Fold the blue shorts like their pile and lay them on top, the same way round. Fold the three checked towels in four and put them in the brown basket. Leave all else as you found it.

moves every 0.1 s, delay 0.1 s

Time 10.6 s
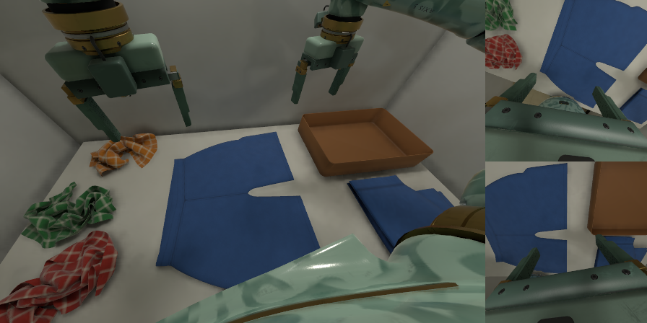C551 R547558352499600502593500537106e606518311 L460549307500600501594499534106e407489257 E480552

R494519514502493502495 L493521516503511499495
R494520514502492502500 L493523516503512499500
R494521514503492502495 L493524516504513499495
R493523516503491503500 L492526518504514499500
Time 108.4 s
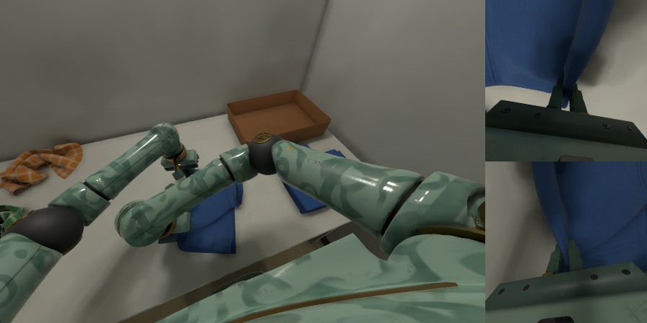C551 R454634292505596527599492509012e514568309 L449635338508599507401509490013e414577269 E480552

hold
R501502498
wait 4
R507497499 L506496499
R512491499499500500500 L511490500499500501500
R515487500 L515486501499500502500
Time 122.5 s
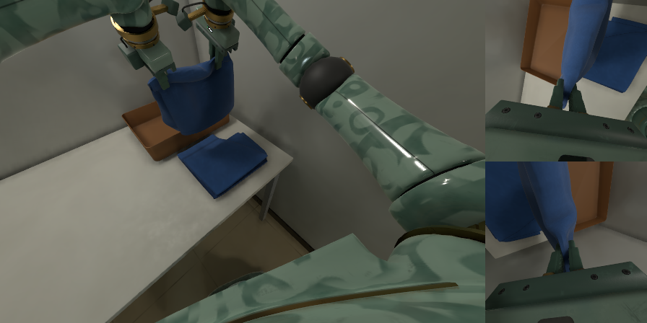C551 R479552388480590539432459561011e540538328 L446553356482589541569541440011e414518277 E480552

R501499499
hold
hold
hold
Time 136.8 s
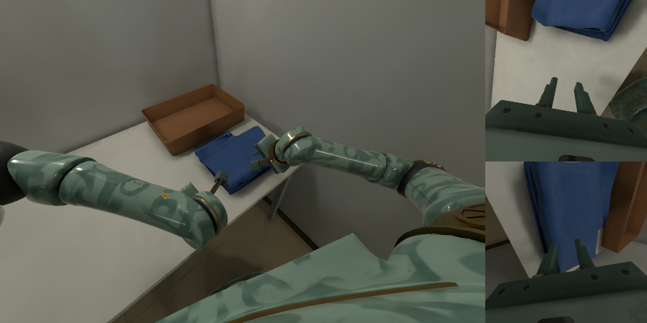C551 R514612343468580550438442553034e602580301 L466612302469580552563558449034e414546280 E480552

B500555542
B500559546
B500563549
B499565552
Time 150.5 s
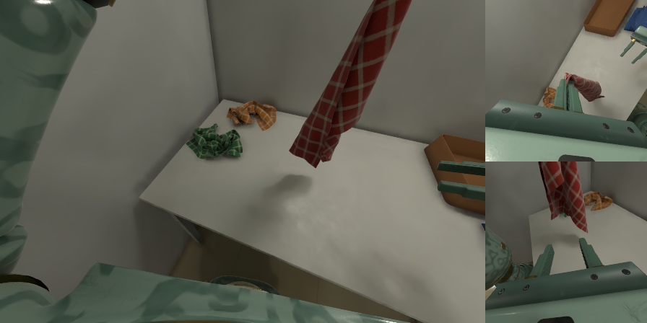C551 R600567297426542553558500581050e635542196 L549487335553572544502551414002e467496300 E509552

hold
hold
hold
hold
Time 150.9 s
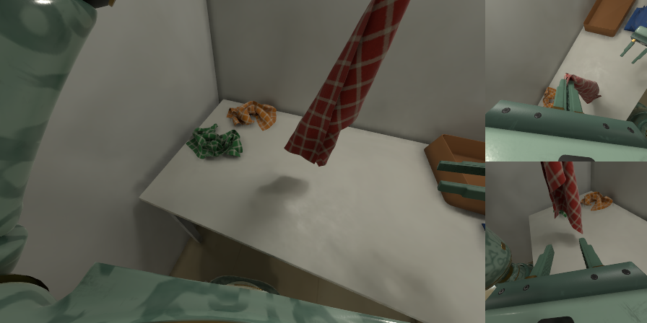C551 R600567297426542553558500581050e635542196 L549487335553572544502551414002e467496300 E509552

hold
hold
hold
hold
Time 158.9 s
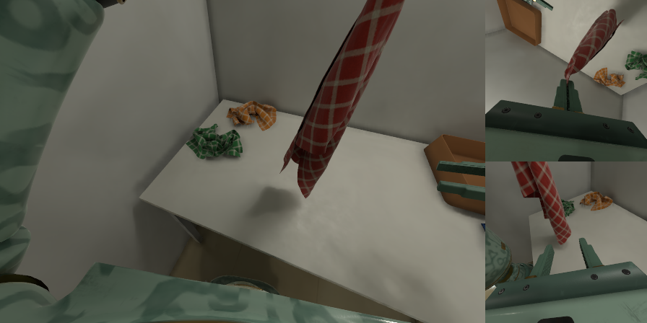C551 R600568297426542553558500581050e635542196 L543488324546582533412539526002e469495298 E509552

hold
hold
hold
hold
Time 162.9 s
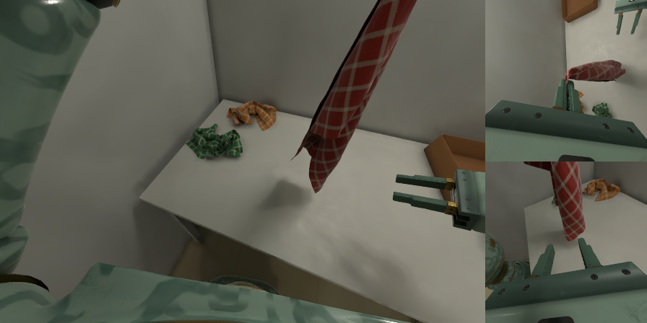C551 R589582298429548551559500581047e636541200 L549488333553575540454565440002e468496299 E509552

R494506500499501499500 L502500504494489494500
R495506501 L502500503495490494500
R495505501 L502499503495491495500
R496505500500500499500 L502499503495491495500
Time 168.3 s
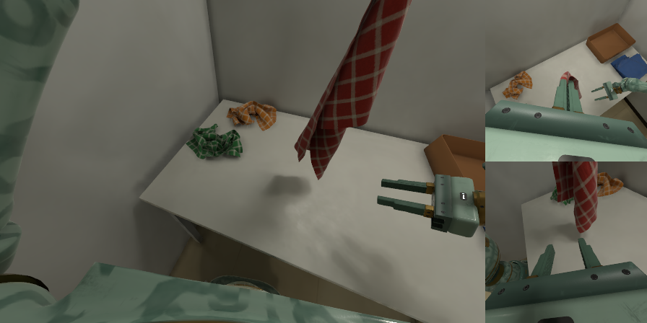C551 R584588299430550551559500581047e637541202 L549488336556573540549509413002e465493299 E509552

L498499499489488492500
L499499498489489493500
L499499498490489493500
L498499499491489494500
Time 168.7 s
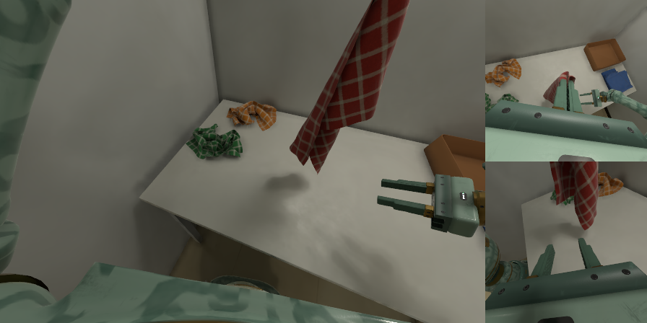C551 R584588299430550551559500581047e637541202 L548488336557573538564490424002e463493299 E509552

L498499499491490494500
L498499499492491494500
L499500499493491494500
L499500499493492495500
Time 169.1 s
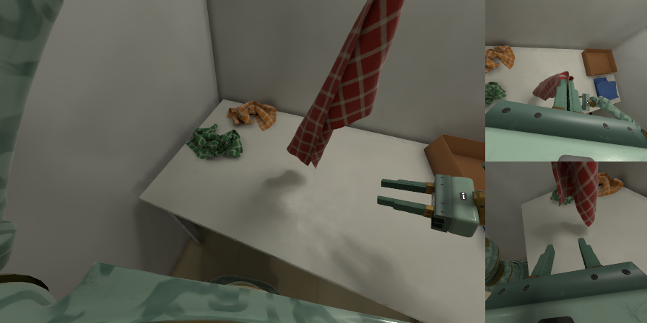C551 R584588299430550551559500581047e637541202 L548488336558572538573475436002e461492299 E509552

L499499499493493495500
L499499499493493495500
L498499499494493496500
hold
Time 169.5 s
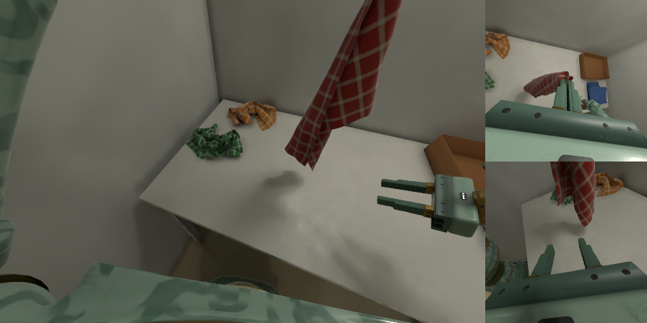C551 R584588299430550551559500581047e637541202 L548488335560571537577463447002e460492300 E509552

L499499500499498499500
L500500500
hold
hold
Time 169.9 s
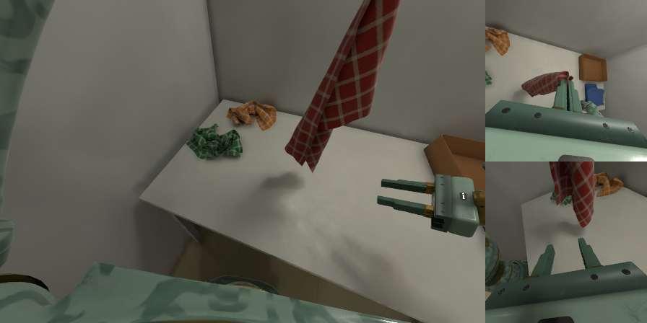C551 R584588299430550551559500581047e637541202 L547488336559571537578461450002e459492300 E509552

hold
hold
hold
hold
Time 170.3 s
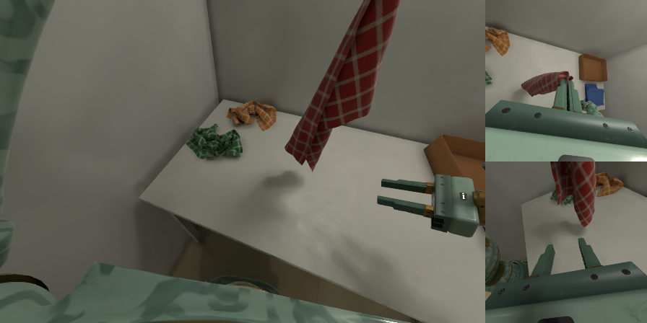C551 R584588299430550551559500581047e637541202 L547488336559571537578461450002e459492300 E509552

hold
hold
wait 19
R491499505500502500497
R482499509499505500496
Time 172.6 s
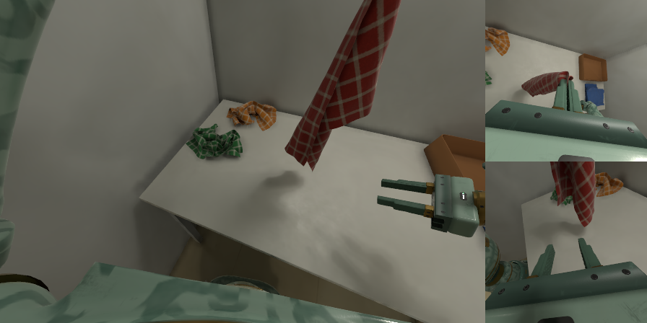C551 R584588299431550552559500580047e637541202 L547488336559571537578461450002e459492300 E509552

R476499512499506499500
R474498513500507499500
R472498514500508499500
R472498513500508500500
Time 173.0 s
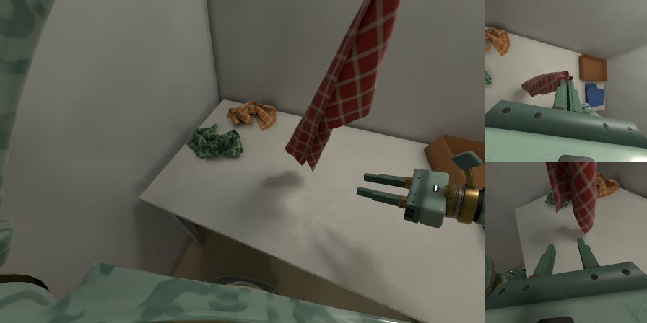C551 R574588304436551557567500574043e638540209 L547488336559571537578461450002e459492300 E509552

R473497513500507500496
R474497513499507500500
R475498512499507500500
R474499513499507499500
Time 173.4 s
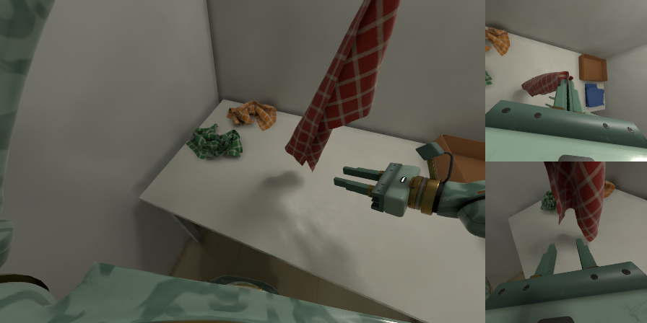C551 R562587310443552563574500567039e639540221 L547488336559571537578461450002e459492300 E509552

R473498514500508499497
R475498514500508500500
R478498512500507500500
R486498507500505500500e495503524 L500499499
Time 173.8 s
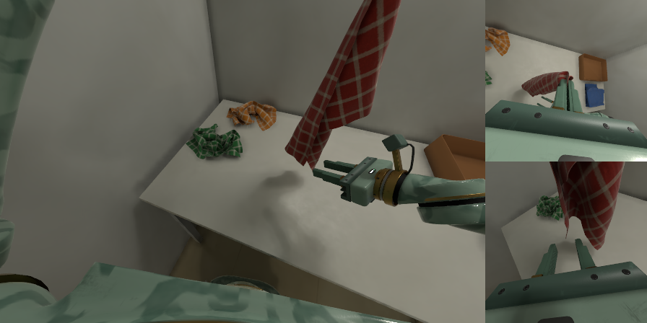C551 R551586316450553569581500559036e638544237 L547488336559571537578461450002e459492300 E509552

hold
hold
hold
R500500500
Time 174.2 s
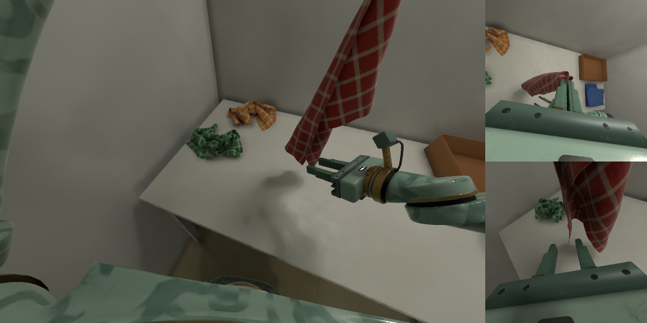C551 R549586317452553570583500556036e636544243 L547487335559571537578461450002e459492300 E509552

hold
R497503504
R495507508
R493509511
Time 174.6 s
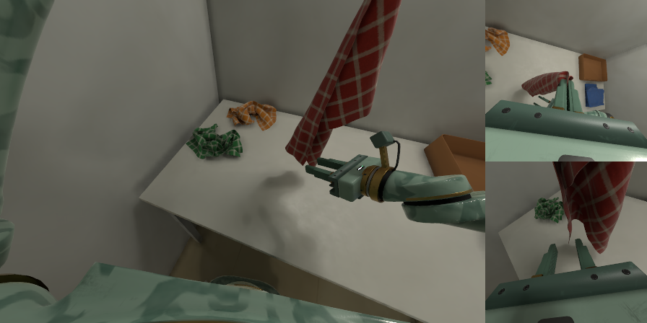C551 R548587318452553570583500556036e636545244 L547487335559571537578461450002e459492300 E509552

R493509511
R493509511
R493508511
R493509511
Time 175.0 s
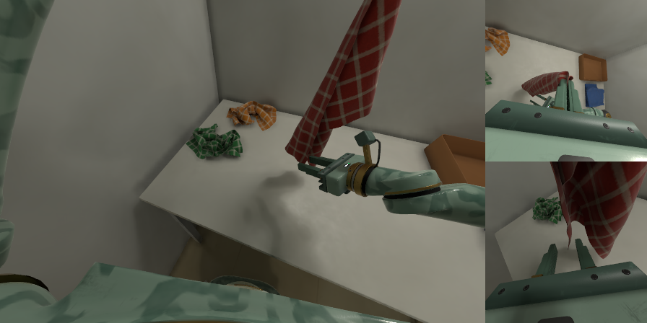C551 R545591323452553570583500556036e634547250 L547487335559571537578461450002e459492300 E509552

R494508511
R496505507
R498502502
hold
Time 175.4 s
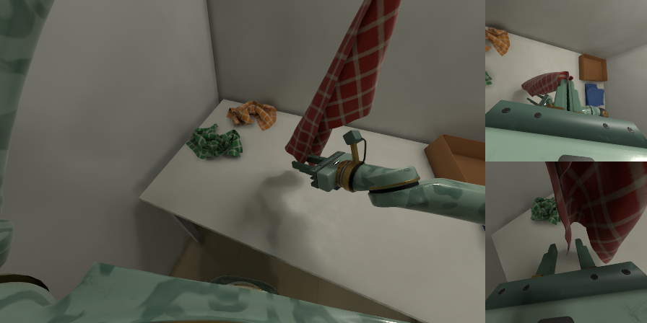C551 R543594327452553570583500556036e631550255 L547487335559571537578461450002e459492299 E509552

hold
R500499500500500500464
hold
hold
hold
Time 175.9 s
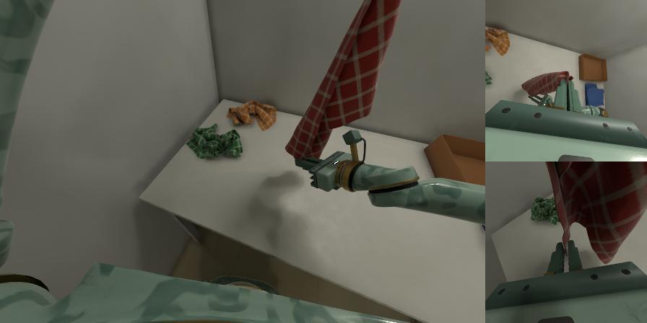C551 R543594327452553570583500556002e631550255 L547487335559571537578461450002e459492300 E509552

hold
hold
hold
hold
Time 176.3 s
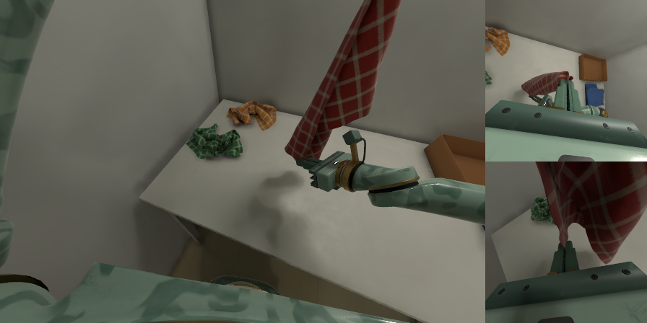C551 R543594327452553570583500556002e631550255 L547487335559571537578461450002e459492300 E509552

hold
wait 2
B499499499
B498494494
B495485487
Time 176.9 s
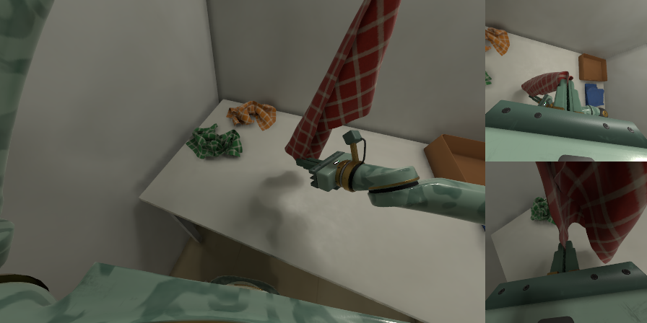C551 R543594327452553570583500556002e631550255 L547487335560571537578461450002e459492299 E509552

B491477480
B488469473
B486465469
B485461466
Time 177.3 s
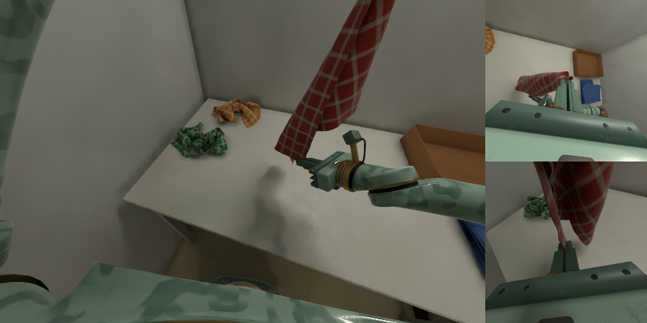C551 R543594327452553570583500556002e629550257 L547487335559571537578461450002e456492300 E509552

B485460465
B485460465
B485463467
B487468471
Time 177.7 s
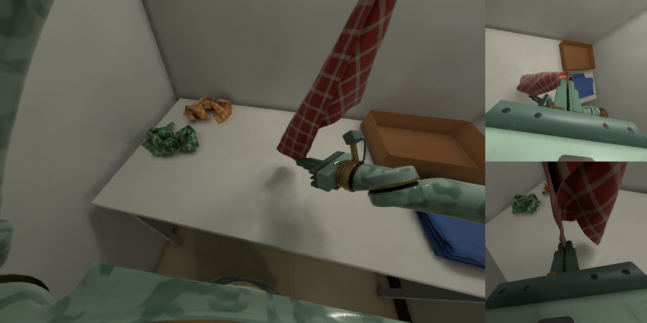C551 R543594327452553570583500556002e628550257 L547488335559571537578461450002e456492300 E509552

B490474477
B493482484
B497491492
hold
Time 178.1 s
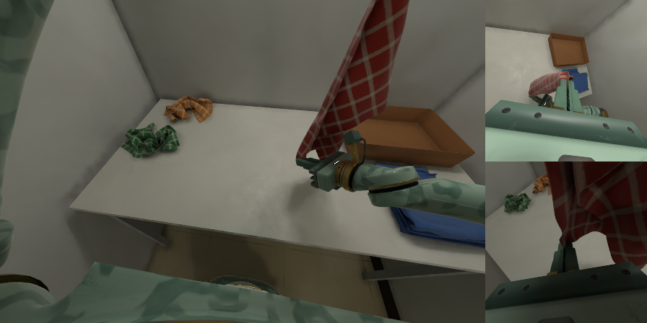C551 R543594327452553570583500556002e630550256 L547488335559571537578462450002e458492300 E509552

hold
hold
L501499498500501500500
hold
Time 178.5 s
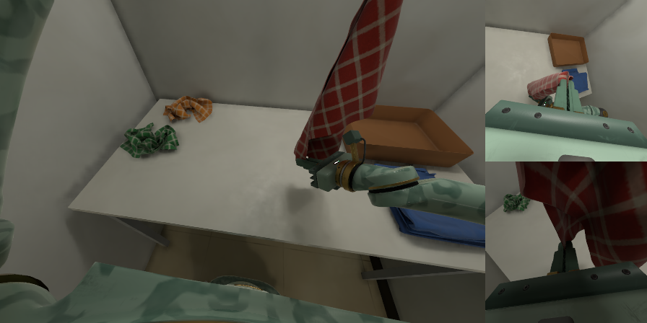C551 R543594327452553570583500556002e631550255 L547487335559571537578461450002e459492299 E509552

hold
R499500500
hold
hold
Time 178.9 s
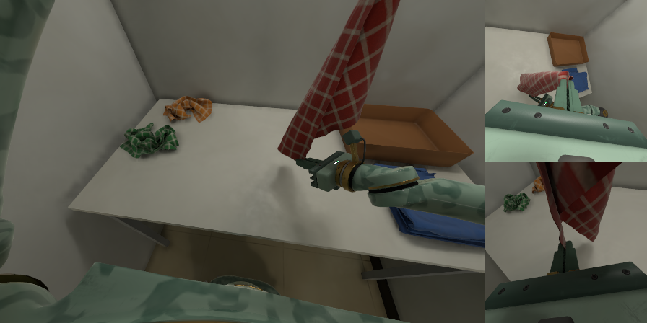C551 R543594327452553570583500556002e631550255 L547487335560571537577461450002e459492300 E509552

hold
hold
hold
R503498499499498498500 L491503500497497499500
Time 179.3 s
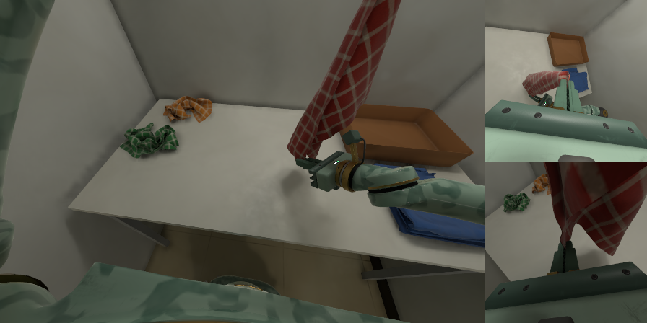C551 R543594327452553570583500556002e631550255 L547487335560571537577461450002e459492300 E509552

R506497498498496496500 L482506500494494497500
R507497498498495494500 L476508500492493497500
R507496498497495494500 L476508500492492497500
R508496498497494494500 L477509500492492497500
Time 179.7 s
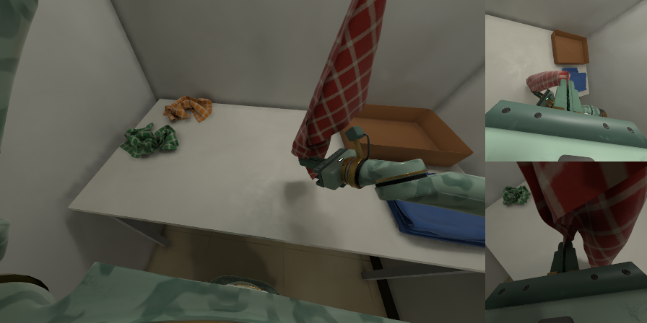C551 R545593327452558566579496561002e632546254 L540490336559572536580455460002e452493302 E509552

R509495498497494494500 L476509500491492497500
R508494498497494494500 L474510500491491497500
R508493497497494493500 L473512500490490497500
R509493497497493493500 L473513499490490496500
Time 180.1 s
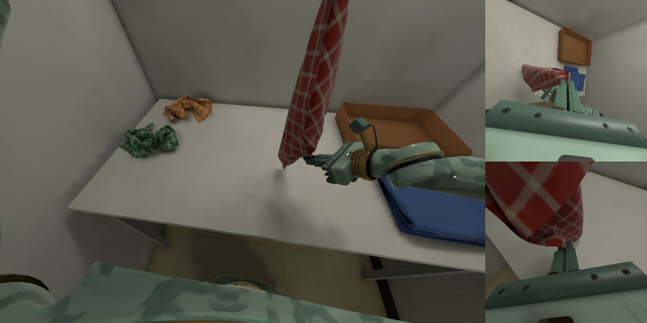C551 R549591326451565559573493568002e633539253 L530495336558573535581446477002e441495304 E509552

R510493497497493492500 L472513500489490496500
R509492497497492492500 L471515500489489496500
R509491497496492491500 L470516500488488496500
R509490496496491491500 L469518499488488496500
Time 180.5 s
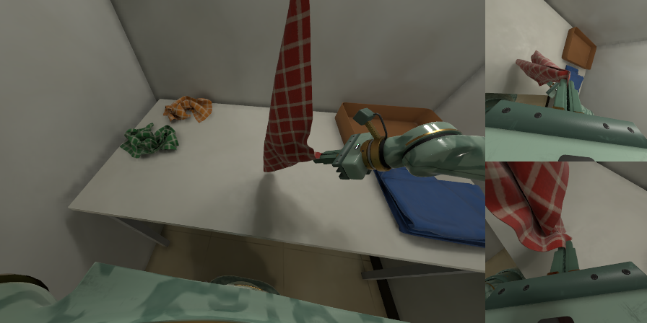C551 R553588325453572550564488576002e633532252 L517501336558575532579439499002e428498305 E509552

R509490496496491491500 L469519499487488495500
R509489496496491491500 L470520500487487495500
R507488496495491491500 L470520499486487495500
R506487495495491490500 L470521499486487496500
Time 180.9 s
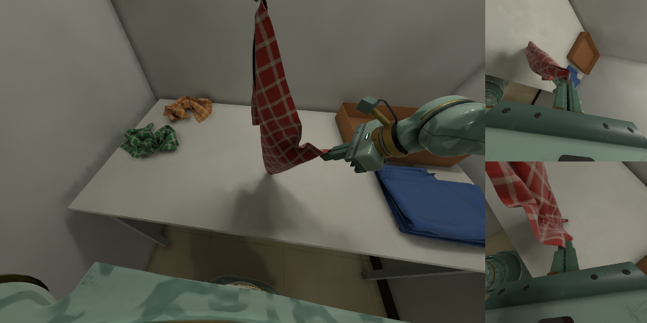C551 R557583323457581540551485585002e633527253 L505509335558576529572435525002e414503303 E509552

R506487495496492490500 L471522499486487496500
R506487496497493490500e495483504 L472523499486488496500
R506486496497494490500 L473524498485489495500
R506485496497495490500 L474524497485489495500
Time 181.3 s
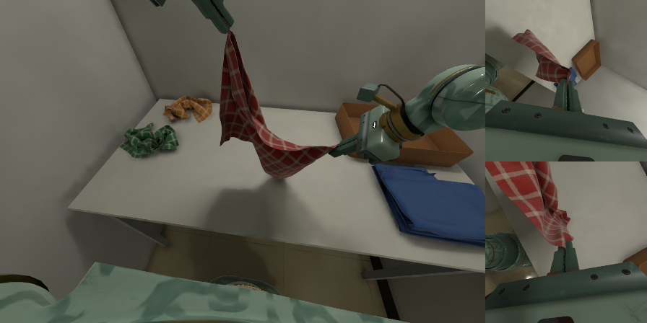C551 R559577321466589531539483591002e630521255 L492519335559577524560438551002e401509300 E509552

R506485496497496490500 L475524497485489496500
R505485496498496490500 L477525496485490497500
R505484496498496490500 L478524496486490496500
R505484496497496491500 L479524496487491496500
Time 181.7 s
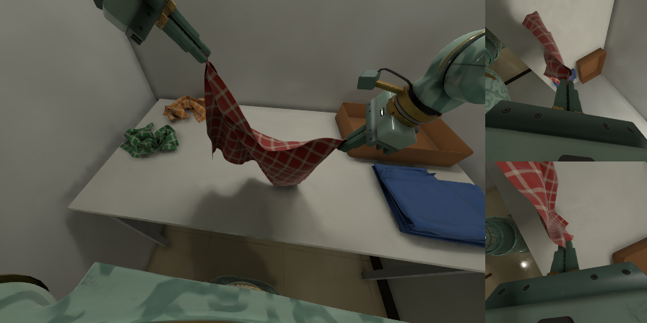C551 R562571320477594526531482593002e627514256 L482530333561577517546448572002e391517295 E509552

R504484496497496492500 L480523496487491497500
R503485496498496492500 L483522496488492497500
R504486497498496492500 L484522496489492497500
R503486497498496493500 L485521496489492497500
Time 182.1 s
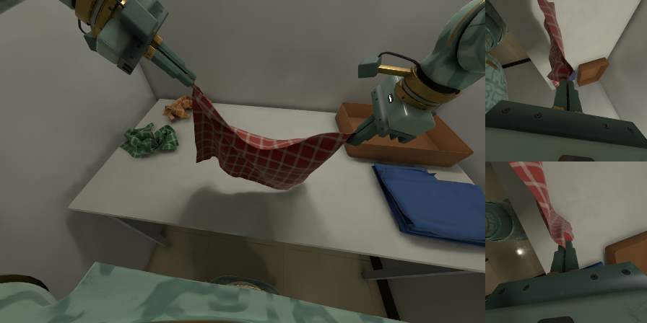C551 R564564318488597522523482596002e624508258 L474540332564576511533460585002e383523289 E509552

R502486496498497493500 L486520497490493497500
R502487496499497494500 L488519496490493498500
R502487497499497494500 L488519496491493498500
R502487497498497494500 L489518497491494498500
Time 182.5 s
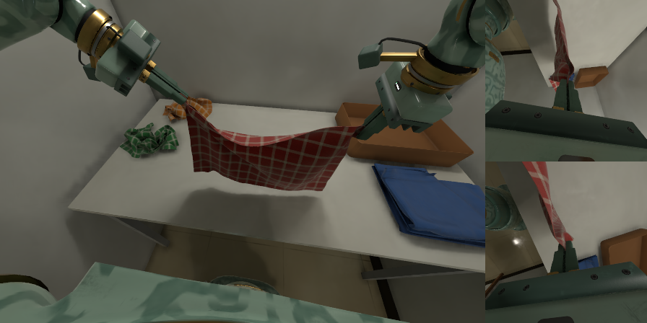C551 R565559317496598519517482597002e621503258 L468549330566575507522472593002e378528284 E509552

R502488497498498494500 L490517497492494498500
R501493498 L494511498495496499500
R500497499500499499500
L500499499
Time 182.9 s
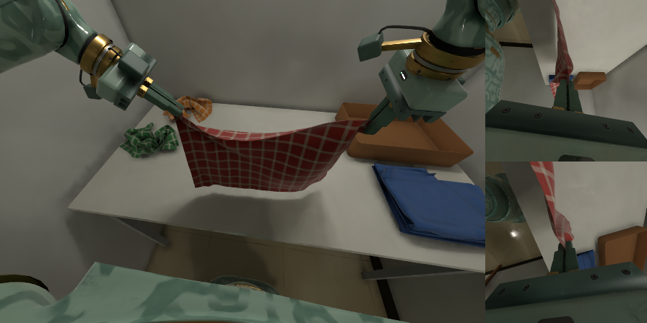C551 R565555316502598517513483598002e618498259 L465555329568573504515480597002e376531280 E509552

hold
hold
hold
E490497
